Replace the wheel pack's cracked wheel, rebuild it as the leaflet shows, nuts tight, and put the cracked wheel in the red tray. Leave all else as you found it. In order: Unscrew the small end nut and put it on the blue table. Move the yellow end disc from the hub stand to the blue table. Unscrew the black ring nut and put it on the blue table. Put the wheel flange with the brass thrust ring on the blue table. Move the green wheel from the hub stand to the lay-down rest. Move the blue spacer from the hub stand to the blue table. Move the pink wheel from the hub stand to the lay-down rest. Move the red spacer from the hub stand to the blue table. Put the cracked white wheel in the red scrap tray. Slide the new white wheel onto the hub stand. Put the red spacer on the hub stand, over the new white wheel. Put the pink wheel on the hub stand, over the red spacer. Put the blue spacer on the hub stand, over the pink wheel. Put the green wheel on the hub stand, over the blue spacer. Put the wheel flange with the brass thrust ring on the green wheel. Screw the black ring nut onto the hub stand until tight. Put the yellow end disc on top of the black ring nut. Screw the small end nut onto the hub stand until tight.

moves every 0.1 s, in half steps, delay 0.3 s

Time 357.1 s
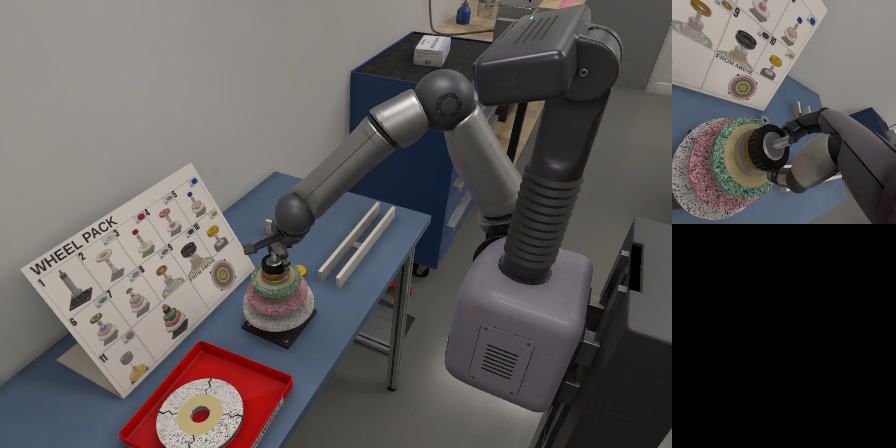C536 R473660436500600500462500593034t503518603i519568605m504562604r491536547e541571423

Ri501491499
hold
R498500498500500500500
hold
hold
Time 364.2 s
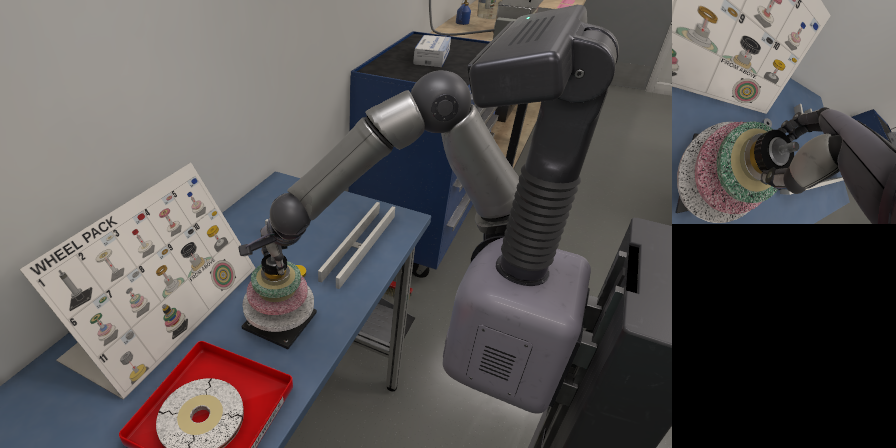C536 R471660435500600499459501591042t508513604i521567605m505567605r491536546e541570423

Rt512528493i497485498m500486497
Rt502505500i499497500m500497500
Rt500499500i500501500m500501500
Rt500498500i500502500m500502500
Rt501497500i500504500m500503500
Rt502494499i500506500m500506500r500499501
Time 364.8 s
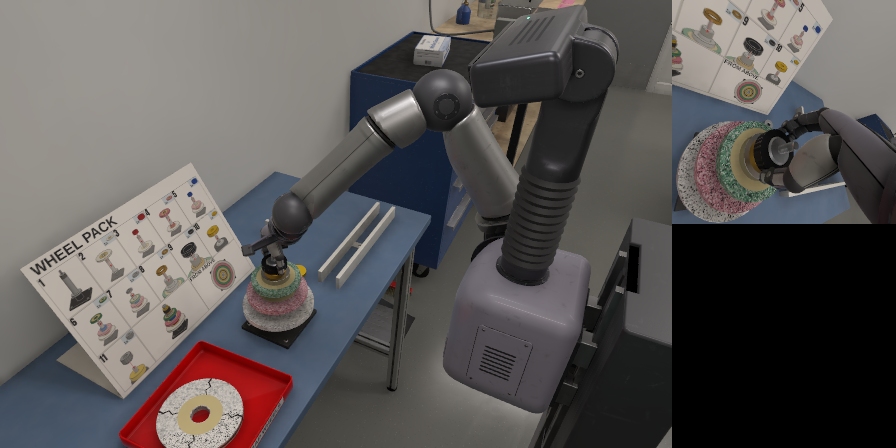C536 R471660435500600499458501591044t509511604i521568605m505568606r491536546e541570423

Rt503491499i499508500m500509499r500499504
Rt503495500i499504500m500506500r500499505
Rt502499501i499499500m500501500r500500505
Rm500497500r500499505
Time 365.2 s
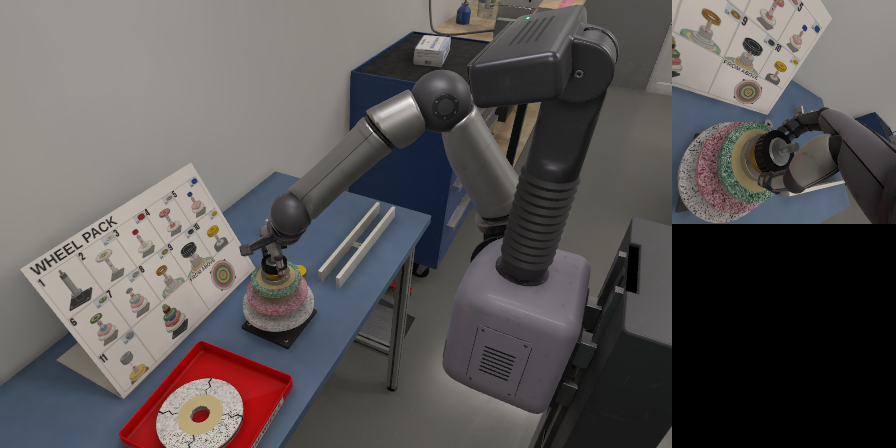C536 R470660435500600499459501591054t510507604i521573605m505573606r491536547e540571423

R500488498
R500464498t501502500m500498500r500499503
R502442502500496500500
R506432513500484500500
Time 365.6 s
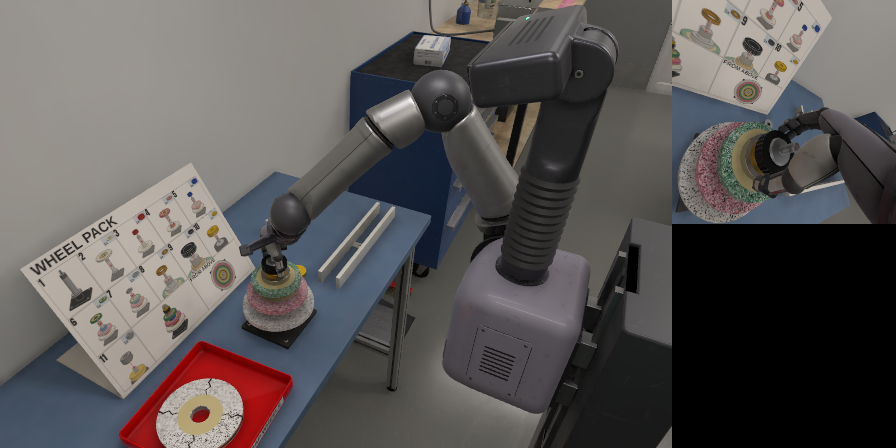C536 R470660435500600499459501591058t512504605i520574605m505575605r492535553e541570423

R507446527500470500500e550484547
R509482541500452500500e546496565
R510518553500440500500e541508576
R511540559500432500500e535518581
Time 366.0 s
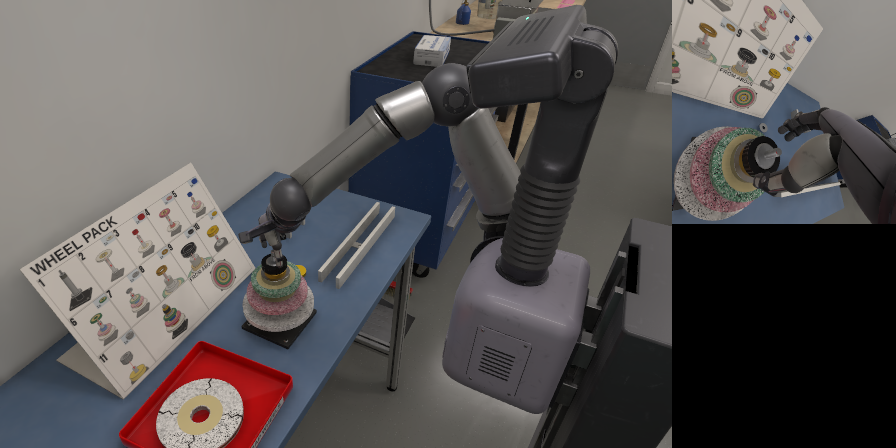C536 R471650436500600499454501589056t513505605i520574605m505574605r491534555e548567427

R511550559500430500500e532528587
R510554557500430502500e530538591
R510560557500432502500e529550595
R512566557500432502500e529566599
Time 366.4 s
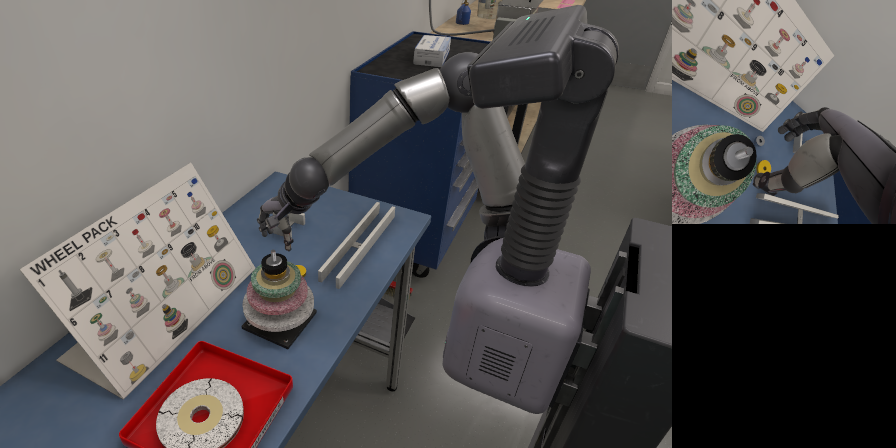C536 R472653446501600499425501566056t513505604i520574605m505574605r491534555e555570441

R512572557500430500500e532590609
R510578557500430500500e539618614
R511584559502430500500e543644610
R511586559502432502500
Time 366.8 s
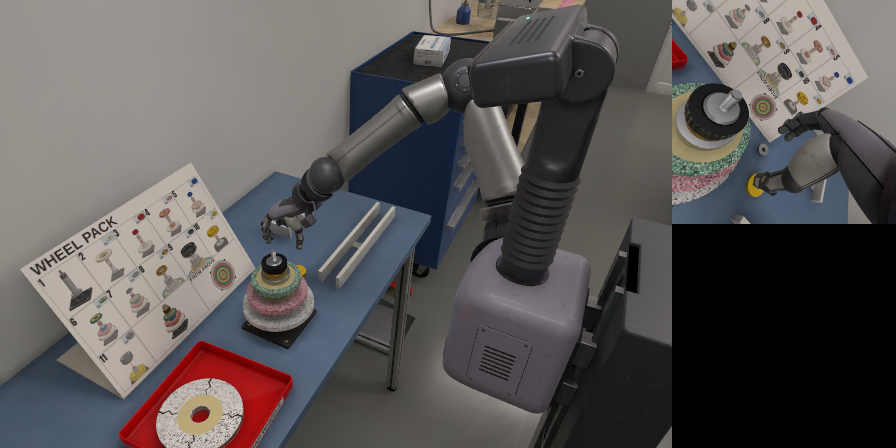C536 R474664457500600499404500527056t513505604i520574605m505574605r491534555e560581460

R512580557502436502500
R511566547502444502500
R508548533500458502500
R504526518500476502500
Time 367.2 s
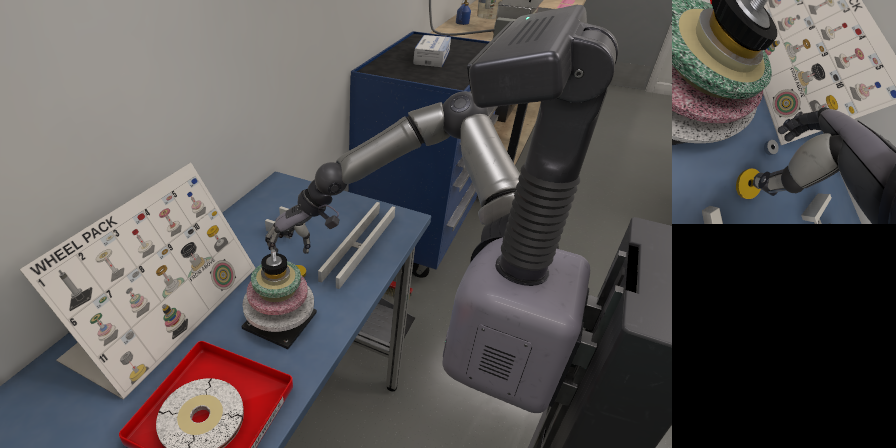C536 R476680468501600499401501485056t513505604i520574605m505574605r491534555e566607477

hold
hold
hold
R502522498502498500500
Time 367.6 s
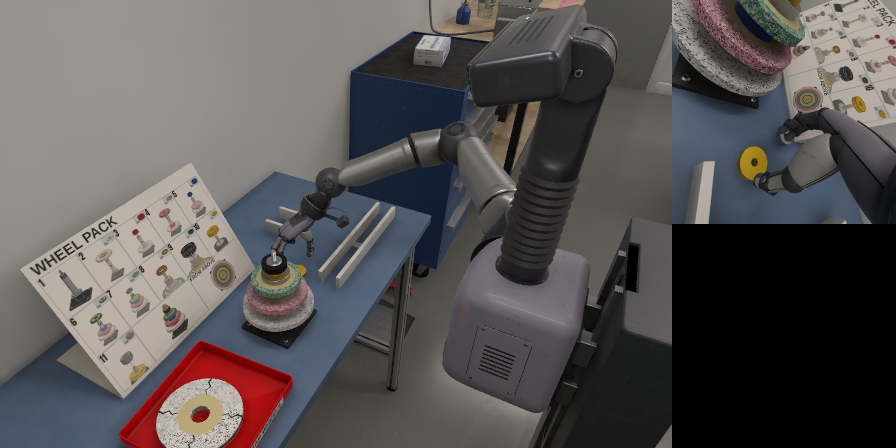C536 R477688474500600499407500462056t513505604i520574605m505574605r491534555e566617479

R504546500502496500500
R504562500
R502556500
R500536498
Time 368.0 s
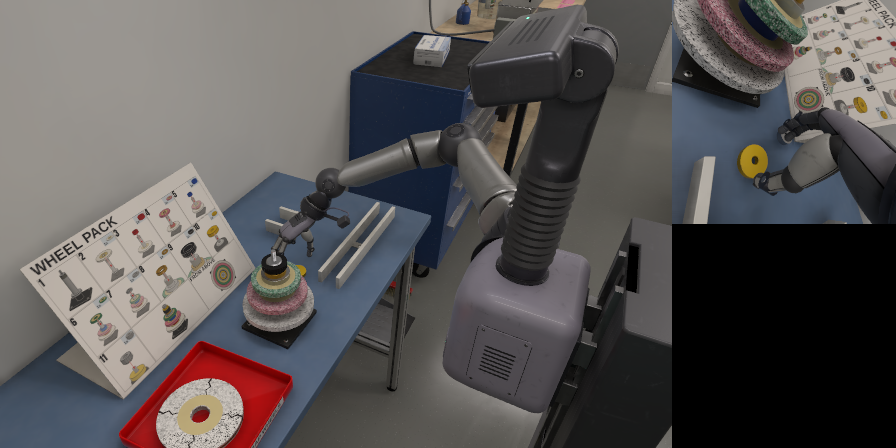C536 R477690474500600500408500461056t513505604i520574605m505574605r491534555e566618479

R500516498
hold
hold
Rt500504500i500496500m500496500
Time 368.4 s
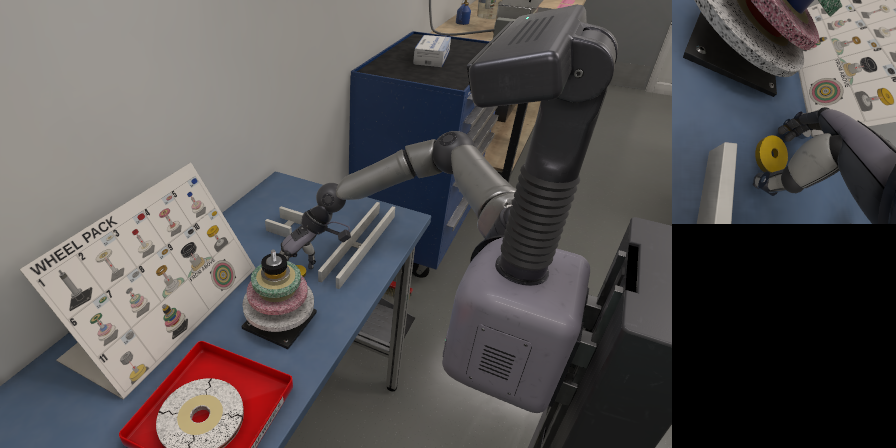C536 R478699474500600500408500460056t513505604i520574605m505574605r491534555e564622479

Rt500512500i500489500m500488500
Ri500489500
Rt500507500
Rt500505499i500498499m500498499
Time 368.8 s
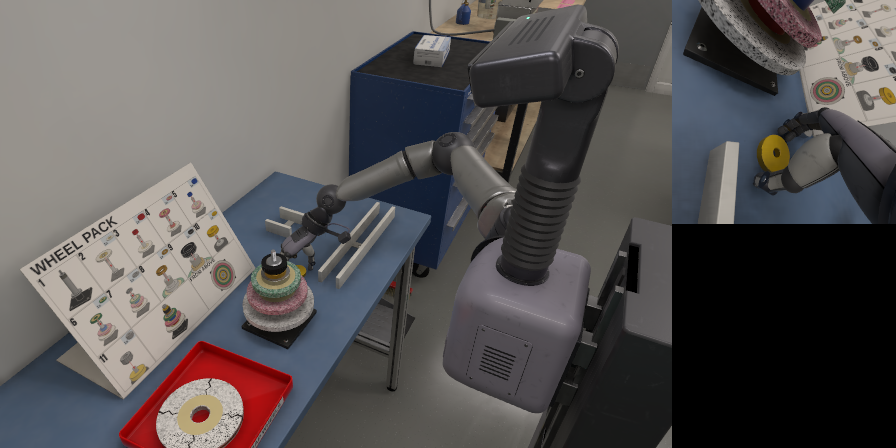C536 R478699474500600500408500460049t513509605i520570606m505571605r491534555e564622479

Rt501512498i499496499m500496499r500500497
Rt501517497i499494499m500494498
hold
Rt501517497i499491499m500491498r500500498
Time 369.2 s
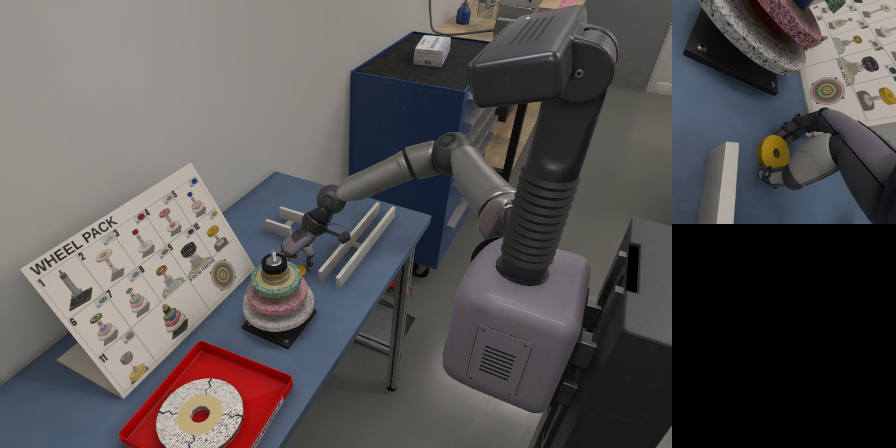C536 R478699474500600500408500460038t513514604i520565605m505565605r491534555e564622479

Ri499490499r500500498
R500496498r500500498
R500474498t501517496m500491498r500500498
R500448496t501515497i500493499m500492498r500500498
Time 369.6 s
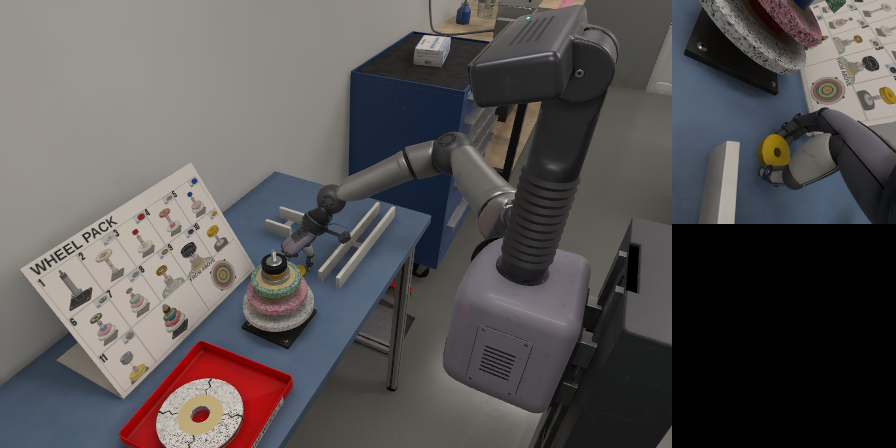C536 R478699474500600500408500460037t513515604i520564605m505565605r492534552e564622479

R496416484t500512498i500494499m500494499r500501498
R494398468r500501498e520454496
R490386449e515448492
R489384435t501512498r500501499
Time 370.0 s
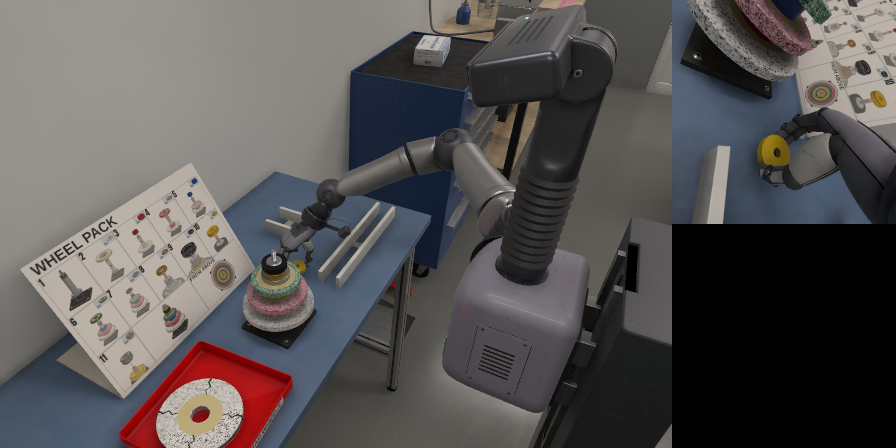C536 R478692474500600500408500460037t513515604i520564606m505565605r492534549e566618479

R488382427t501514497i499493499m500492498r500501499
R487384423t501516497i499492499
R487384423t501518496i499491498m500491497
R487386421
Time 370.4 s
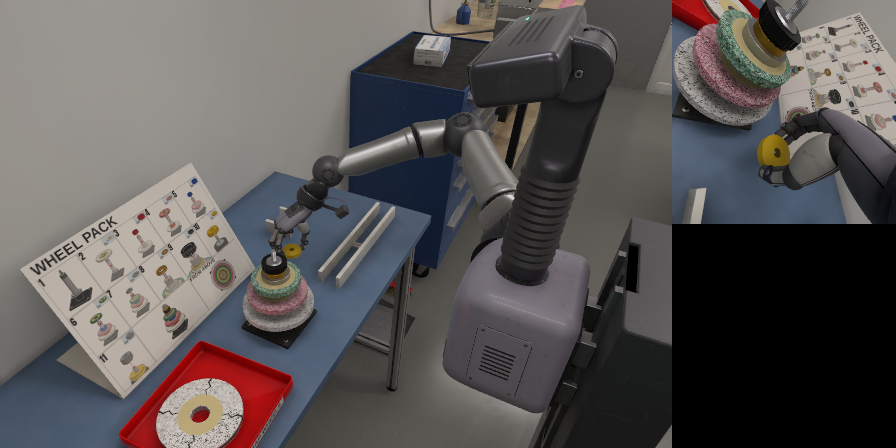C536 R476671463500600501408500460037t512515604i520564605m505565605r491536548e567608477

R484398415e485450474
R484418409t501512498i499495499m500494499
R484456413
R488490425
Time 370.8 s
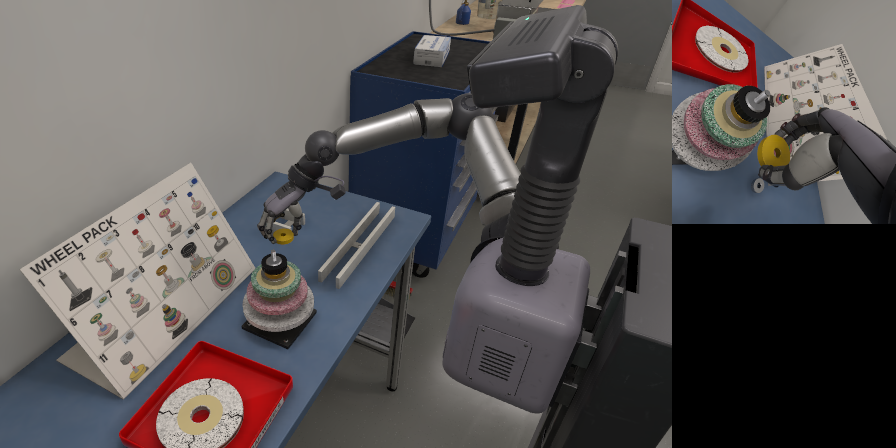C536 R473651449500600501408500460036t512515604i520563605m505564605r491536547e566596472

R493506453i499494499
hold
R499500494498500500500
hold
